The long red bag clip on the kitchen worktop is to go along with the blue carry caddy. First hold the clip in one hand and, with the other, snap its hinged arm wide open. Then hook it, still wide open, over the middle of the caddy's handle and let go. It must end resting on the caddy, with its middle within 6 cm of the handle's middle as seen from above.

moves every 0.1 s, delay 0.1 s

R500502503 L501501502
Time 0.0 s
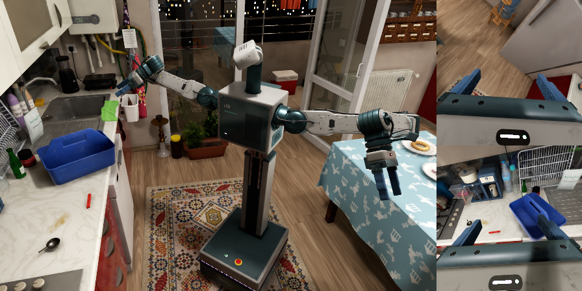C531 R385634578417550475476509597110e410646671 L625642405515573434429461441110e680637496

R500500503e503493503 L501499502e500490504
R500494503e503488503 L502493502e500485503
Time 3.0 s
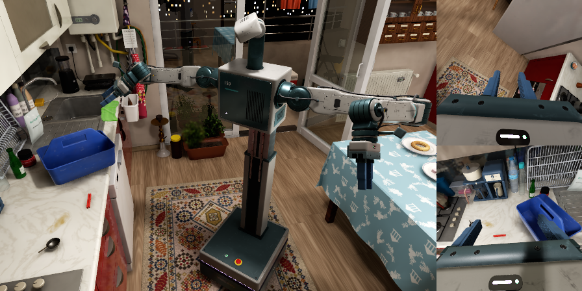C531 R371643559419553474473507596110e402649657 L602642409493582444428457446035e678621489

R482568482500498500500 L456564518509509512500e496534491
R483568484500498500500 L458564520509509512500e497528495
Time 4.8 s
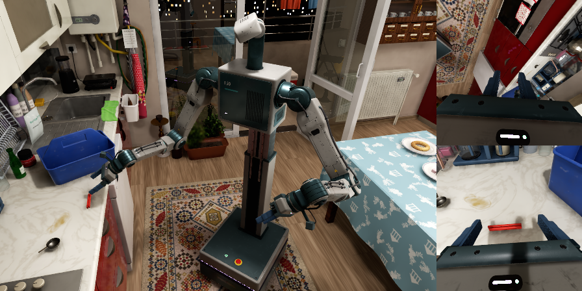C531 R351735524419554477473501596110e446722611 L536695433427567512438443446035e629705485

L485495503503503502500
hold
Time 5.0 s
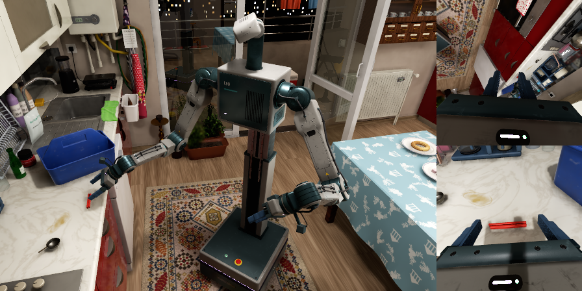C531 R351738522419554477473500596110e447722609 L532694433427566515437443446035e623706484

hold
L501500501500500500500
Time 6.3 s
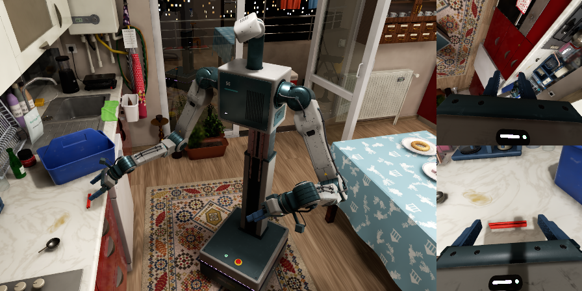C531 R351738522419554477473500596110e447722608 L532694434427566516438443446035e623706484

R488526492500501501500
R485531491
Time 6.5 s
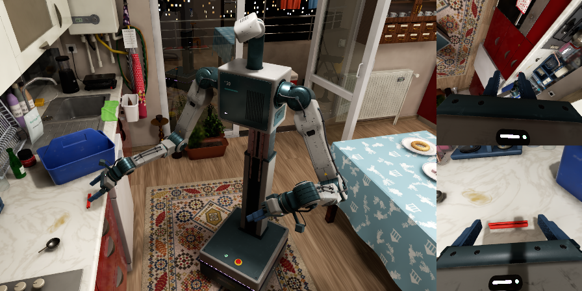C531 R350741521419554477473500596110e447722608 L532694434427566516438443446035e623706484

R486528493
R490521495
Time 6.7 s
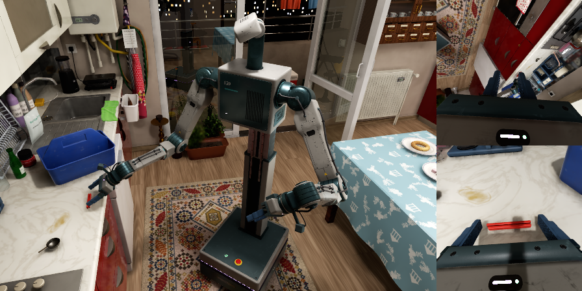C531 R346747519419554478473500596110e447722603 L532694434427566516438443446035e623706484

hold
hold
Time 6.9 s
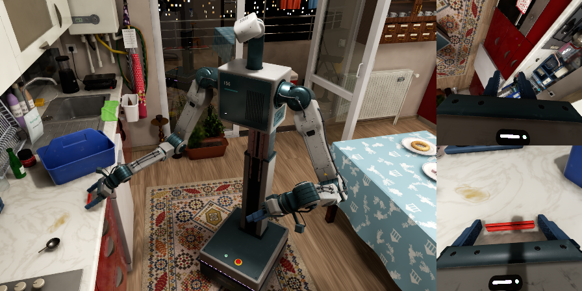C531 R345750519419554478473500596110e446722602 L532694434427566516438443446035e623706484

R500502501
R500501501
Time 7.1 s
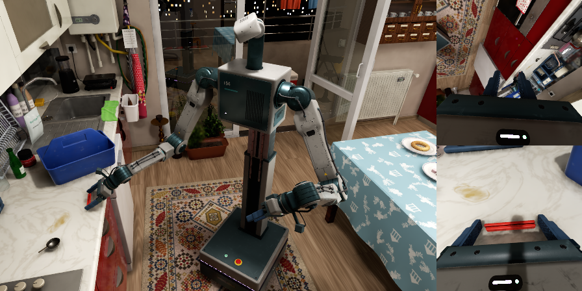C531 R345750519419553478473500596110e446722602 L532694434427566516438443446035e623706484

hold
hold
R500501501500500500460
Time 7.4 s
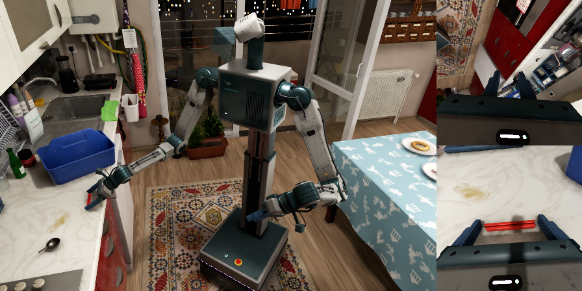C531 R345750519419554478473500596110e446722602 L532694434427566516438443446035e623706484

R500500501500500500460
R501500501500500500460
R501500501500500500460
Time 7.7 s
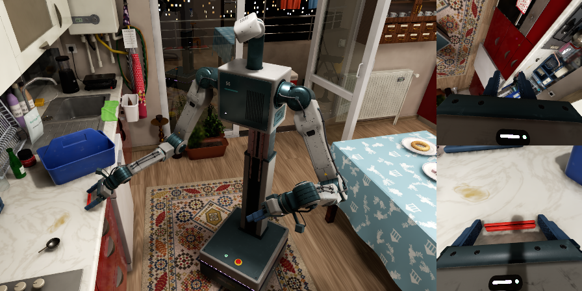C531 R345750519419554478473500596099e446721602 L532694434427566516438443446035e623706484

R501501501500500500490
R500501501500500500490
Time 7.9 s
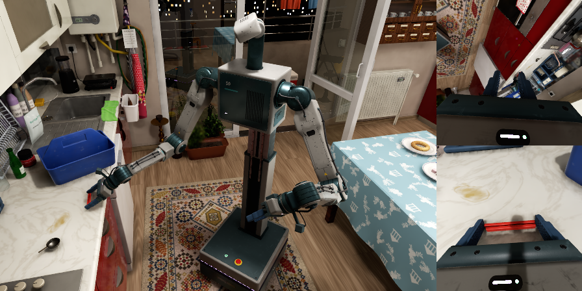C531 R345750519419554478473500596099e446722602 L532694434427566516438443446035e623706484

R500496501500500500490 L497499501
R500487501 L489497502502502501500
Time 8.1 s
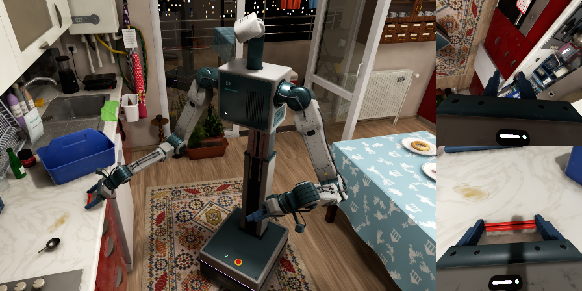C531 R345750519419554478473500596099e446722602 L532694434427566516438443446035e623706484

R502475499499499499500 L477494503504503503500
R505464495498498497500 L465490504506505504500
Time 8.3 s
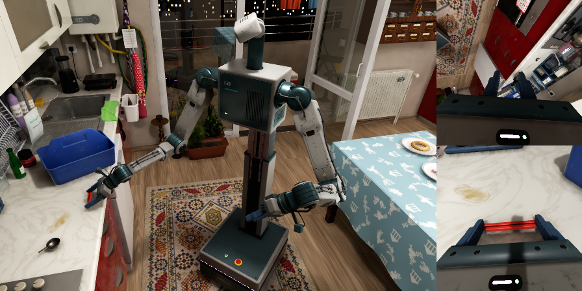C531 R345748519419554478473500596099e446721602 L530694434426566517437444446035e621707484

R511459488497494493500 L456487505507506505500
R519459480496490489500 L452485506507507505500
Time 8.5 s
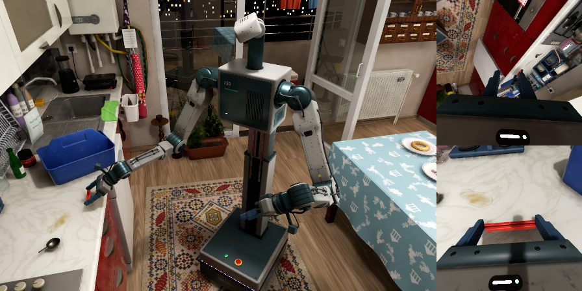C531 R346740518421555475472502596099e444721603 L523691435425562522437444446035e610709482

R526461474495486486500 L450485507508508504500
R532463470495484485500 L450484507508508504500
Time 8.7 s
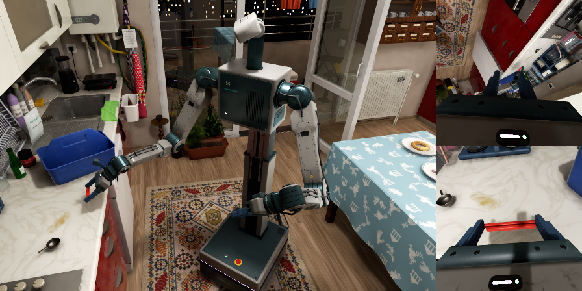C531 R350734514426560469466506594099e442719603 L515689436424559528437445446035e600709481

R535464469494482484500 L451483508508508504500
R536465469494481483500 L451483508508508504500
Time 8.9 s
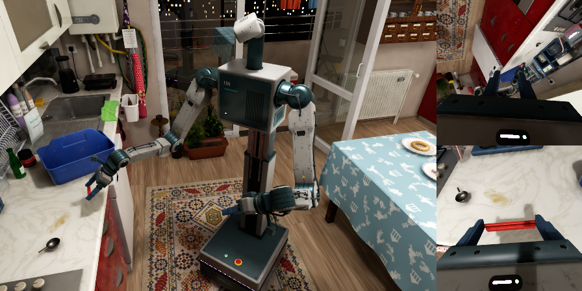C531 R355728509435565461458512590099e440718602 L506686437425556534435446447035e589708480

R536464470494481483500 L451484508507507504500
R536464472494481483500 L451484508507507504500
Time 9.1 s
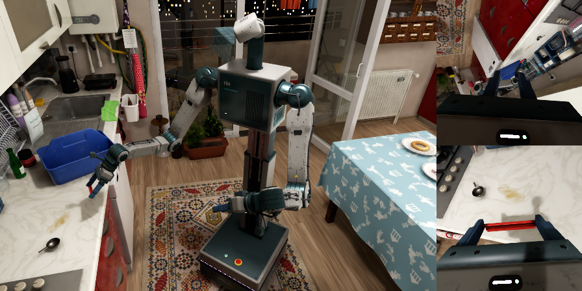C531 R361722504446569452451519585099e438716601 L499684438425553540434447447035e580707479

R537463473494481483500 L451484508507507503500
R538463475494481483500 L452483509507508503500
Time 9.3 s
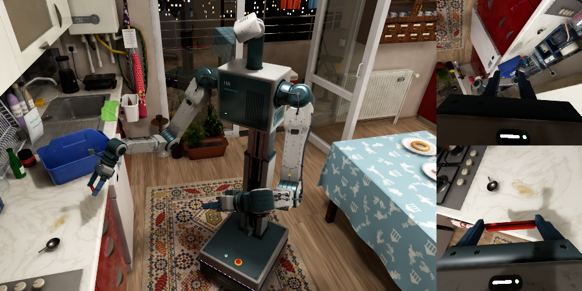C531 R366717499457572445445527579099e435714599 L491681439426550545433447448035e571705479

R538463476494480483500 L452482509507508503500
R538463477495480483500 L453482510507508503500
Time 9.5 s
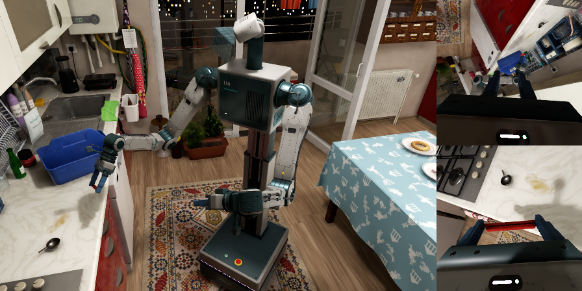C531 R372710495470573439439535572099e432712597 L483678440427547550431449449035e563701479

R538463478495480483500 L453482510508507503500
R539462479495480483500 L453482511508507503500
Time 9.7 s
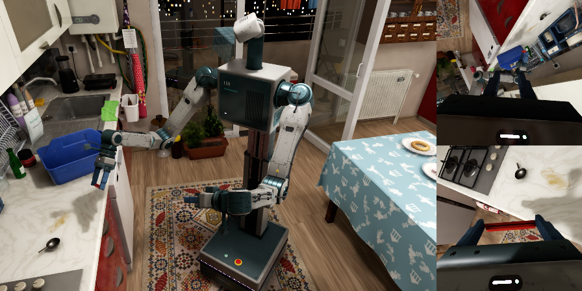C531 R378705492483574435435542564099e430709594 L475675442429543555430450450035e556697478

R539462480494481483500 L454481512508507503500
R539461481494481483500 L454481513507508502500
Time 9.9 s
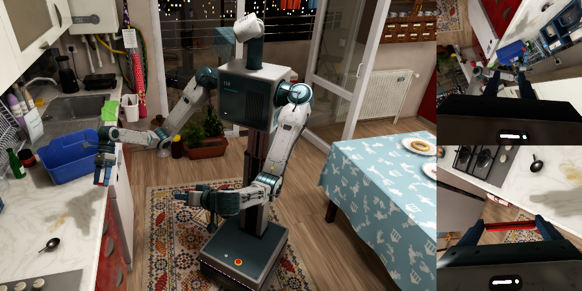C531 R384699488497573431433550555099e427707591 L467672443431540560429451450035e550693478

R538461482494481483500 L455480514507508502500
R538461484495480484500 L456480515507509501500
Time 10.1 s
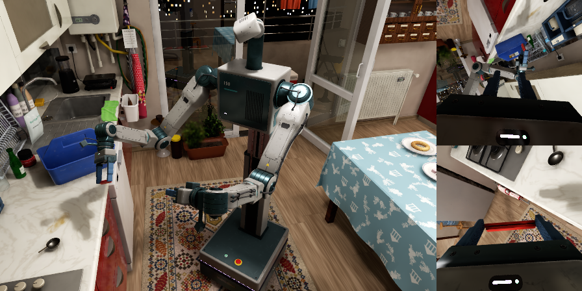C531 R390692485511570429433558547099e426704588 L460669445433536565427452452035e543688478

R538461485495480484500 L457479517507509501500
R538460486494480484500 L458478518507509501500
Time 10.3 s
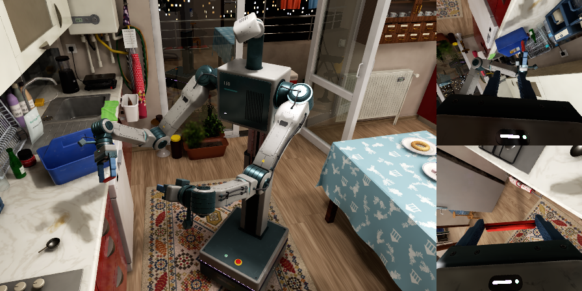C531 R395686483525567430434565538099e425702583 L452666448437533570424454454035e537682478

R538460487494481484500 L459478519507509501500
R538460487494481484500 L460478521508508501500
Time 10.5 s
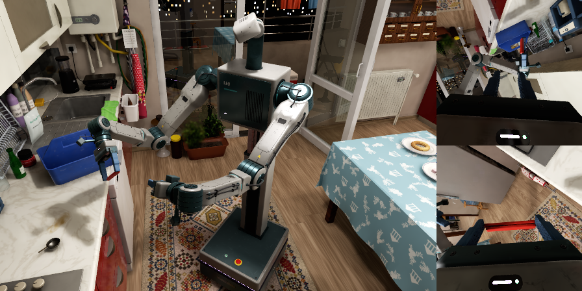C531 R401680480538561431436572529099e424699579 L445663450440530574422455456035e532676477

R538460488494481484500 L462480523507507501500
R538460489495480484500 L466483525506506501500
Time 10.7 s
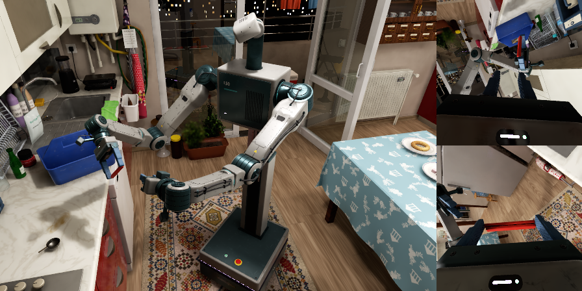C531 R407674478550555434440578520099e424697574 L439659454444526578421457457035e528669478

R537461488495481485500 L471489527505505501500
R536462486495483486500 L475495528
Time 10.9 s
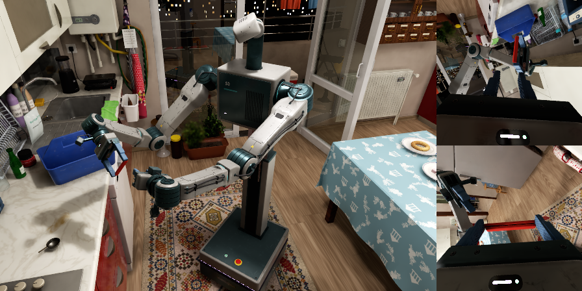C531 R412667476562549438446583511099e424694569 L433657458446524581419458459035e524664479

R533469484496486489500 L481500526
R527477482497491493500 L486502522
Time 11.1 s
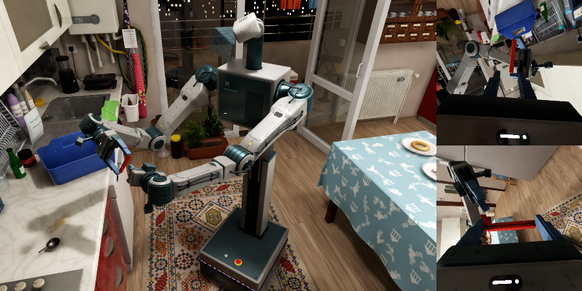C531 R416663475568544442450586506099e424693567 L430657461447522582419458459035e523663480

R520486484 L492503516
L497502510
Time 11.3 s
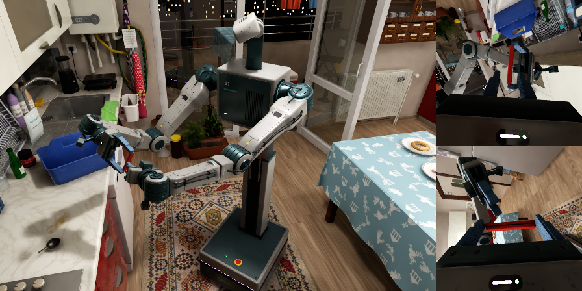C531 R421659471574540445454589502099e427690560 L427657465447522582419458459035e520664483

L500501505
hold
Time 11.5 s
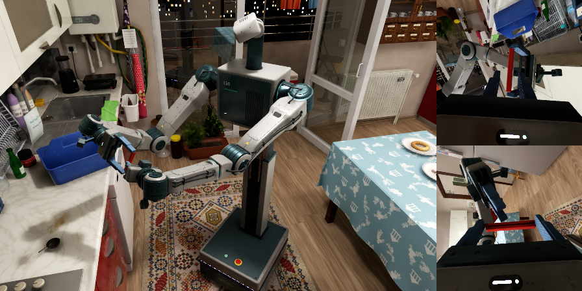C531 R422658470574540445454589502099e427689559 L427657466447522582419458459035e520665483

R502500500
hold
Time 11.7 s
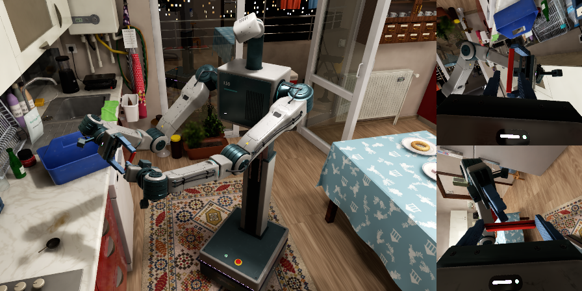C531 R422658470574539445454589502099e427689559 L426657466447522582419458459035e520665483

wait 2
R503500500
R504500500 L504500500
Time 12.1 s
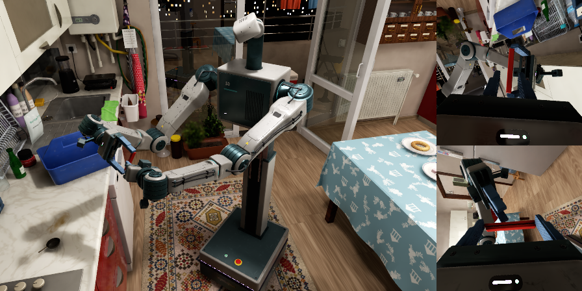C531 R422658470574539445454589502099e428689559 L427657466447522582419458459035e520665483

hold
hold
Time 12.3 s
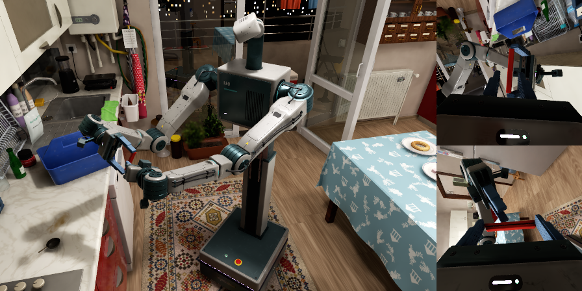C531 R423658469574540445454589502099e428690559 L427657466447522582419458459035e520665483

hold
hold
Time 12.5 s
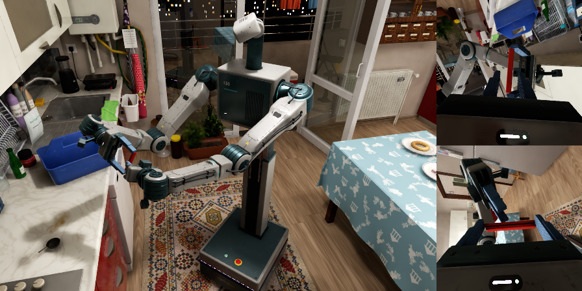C531 R423658469574540445454589502099e428690559 L427657466447522582419458459035e520665483

L500501505
L497502510501501500500
L494502514
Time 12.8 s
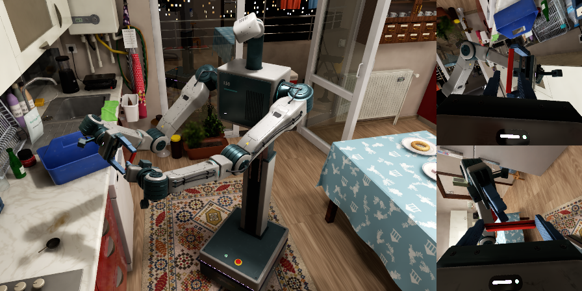C531 R423658469574540445454589502099e428690559 L426657467447522582419458459035e520665484

L493502515
hold
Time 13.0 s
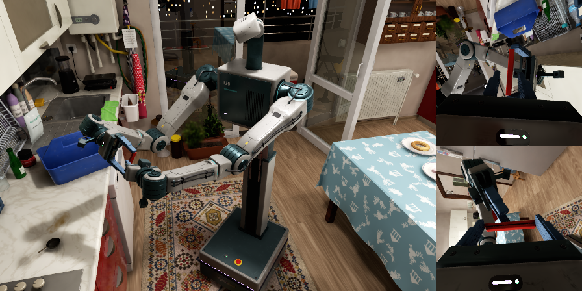C531 R423658469574539445454589502099e428690559 L425658469448522582419459459035e519666485

L499501507
hold
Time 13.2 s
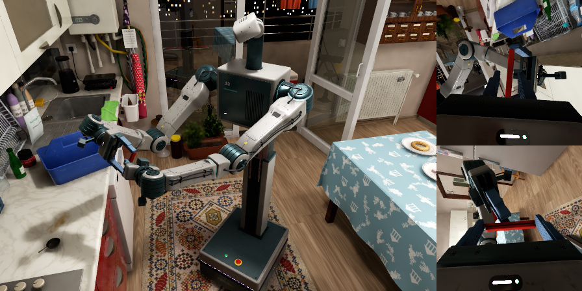C531 R423658470574539445454589502099e428690559 L424658470448522582419459459035e518666486

L503500501500500500466
hold
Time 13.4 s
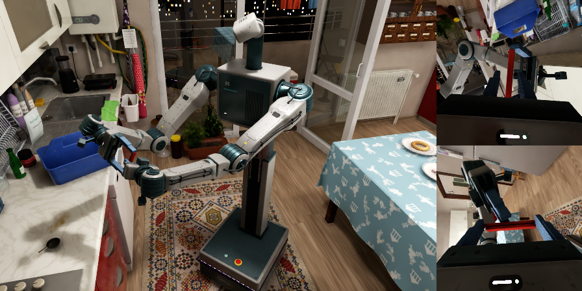C531 R423658469574539445454589502099e428690559 L424658471448522582419459459035e518666486

hold
hold
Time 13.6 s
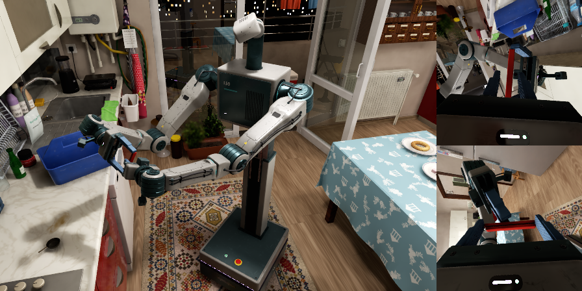C531 R423658469574540445454589502099e428690559 L424658470448522582419459459022e518666486

hold
hold
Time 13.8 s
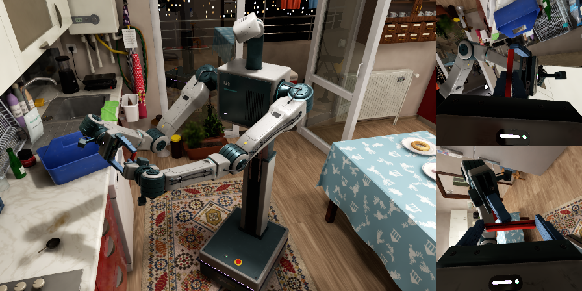C531 R423658469574539445454589502099e428690559 L424658470448522582419459459011e518666486

hold
hold
R502500500500500500511
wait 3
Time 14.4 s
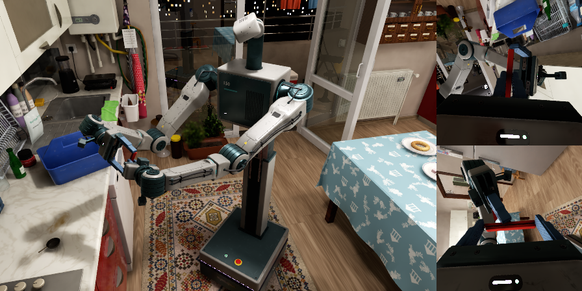C531 R423658469574539445454589502099e428690558 L424658470447522582419459459011e518666486

hold
L502500501
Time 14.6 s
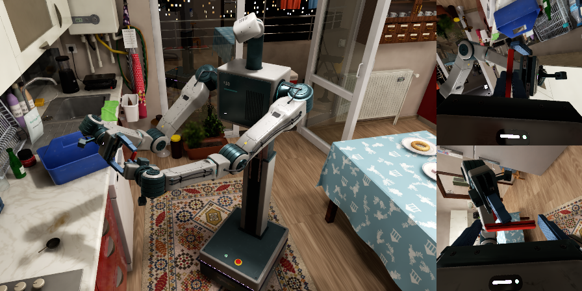C531 R423658469574539445454589502110e428690558 L424658470448522582419459459011e518666486

R497499501500501499500 L500500499499499502500
R490497501502504496500 L497500497497497505500
R479494502503507492500 L492500492494495509500
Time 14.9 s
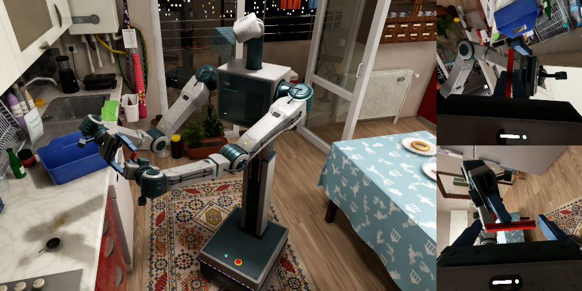C531 R422658469574539445454589502110e427689559 L424658470447522582419458459011e518666486

R468491503505511487500 L487500488491492512500
R461491503506513484500 L483500484488490515500
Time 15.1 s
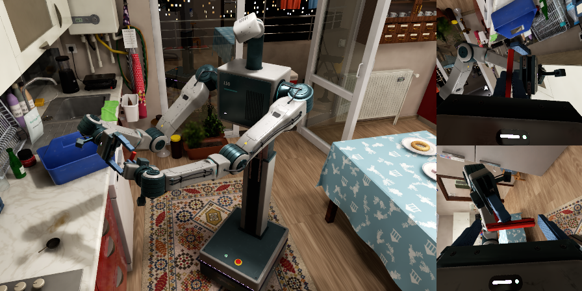C531 R419657469573537443459591505110e425688561 L422658469444521580422453458011e518666486

R460493501507514482500 L480500482487489517500
R464497497507515481500 L480500481487488518500
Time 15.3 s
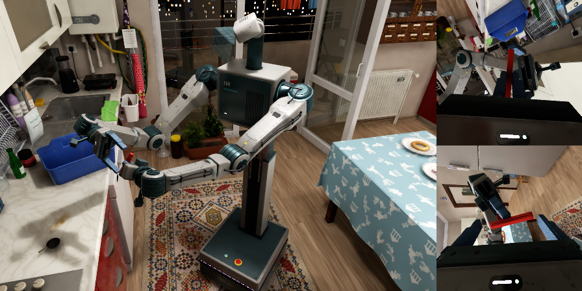C531 R412655470572532439468594511110e422687563 L419658466438522575429444458011e519666486

R470501491507515481500 L480500481487488518500
R476506484507514480500 L481500480487488518500
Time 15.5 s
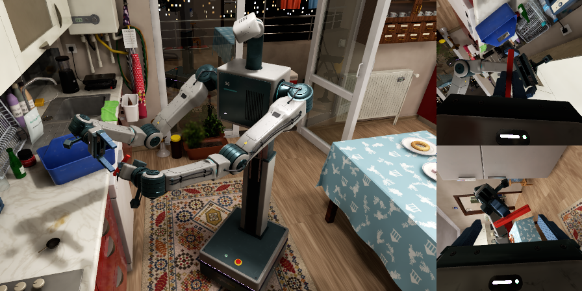C531 R406655469570527434479596517110e420686565 L415658463431521570438434458011e519667486

R481508476507513480500 L481500481486488518500
R485510468507513480465 L481501481486488518500
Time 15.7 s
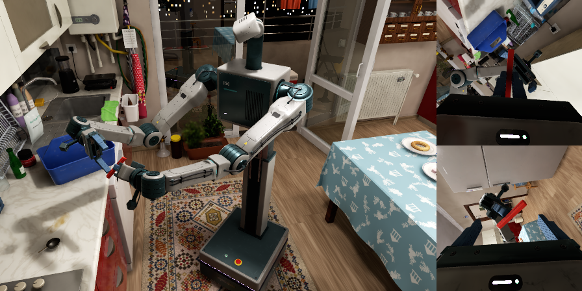C531 R402656467568522430491597522110e420686565 L412657460425518564447425460011e519667486

R488511461507513480500 L480501481487488518500
R491511459506512481460 L482500483488490517500
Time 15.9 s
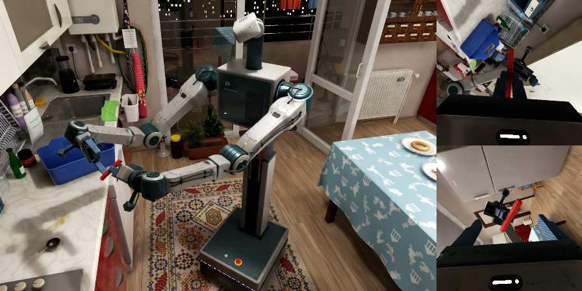C531 R399657462565518426504596526110e421685562 L409658457420515557458418463011e519667486

R493509462505510484460 L485500485490491514500
R495505471503507489460 L490500490492494510500
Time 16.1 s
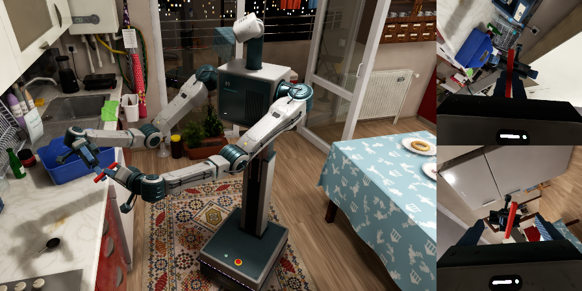C531 R397659455562513423516594529078e423684559 L405658454415511552468412466011e518667486

R498503484502504494468 L495500495496496506500
L500499499498498503500
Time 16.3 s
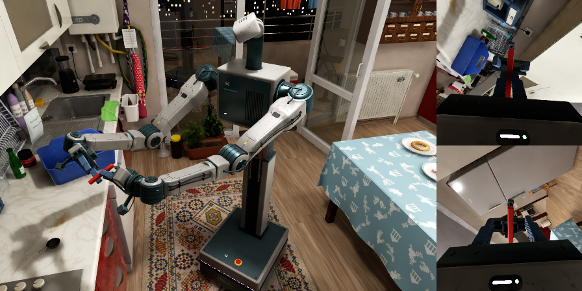C531 R396660450560511421523592530040e423682557 L403658452413509549473409469011e518666486

hold
hold
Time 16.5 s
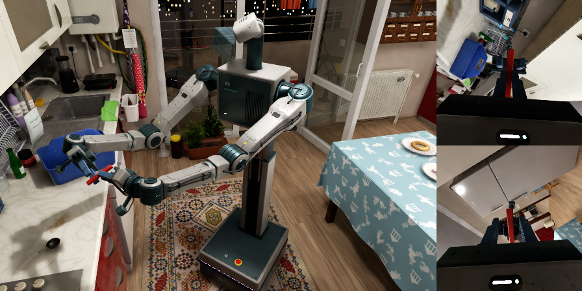C531 R396660449559510420525592530038e423682557 L403658452412508548475408469011e518667487

hold
R502500500500500500462
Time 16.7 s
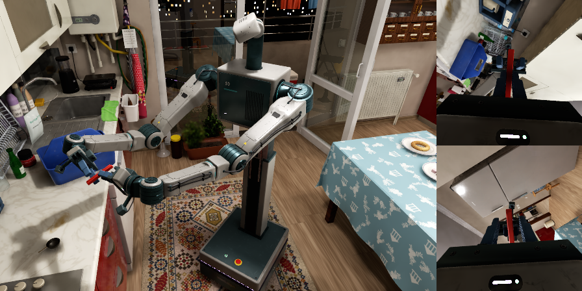C531 R396660449559510420525592530038e423682557 L403658452412508548475408470011e518667487

hold
hold
